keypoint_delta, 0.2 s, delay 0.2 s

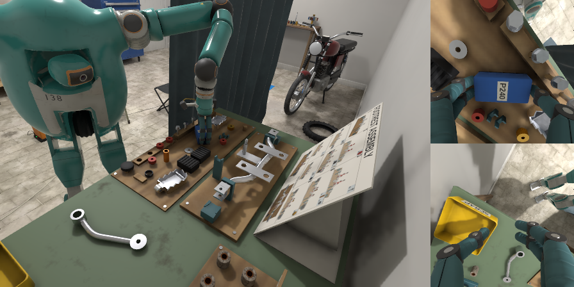R -424 377 293, 1 100 1, -1 -1 100, 43, tips 0 -31 146, 12 29 146, -12 29 147. L -4 473 740, 1 100 0, -21 0 98, 88, tips 0 54 145, 12 -52 147, -12 -52 147. Base. Camera 1346, 5 57 82, 100 -9 0

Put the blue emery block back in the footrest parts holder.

R500500500500500495500500504t500500500i500500500m500500500 L500472500498499511503499487t500507500i500494500m500494500
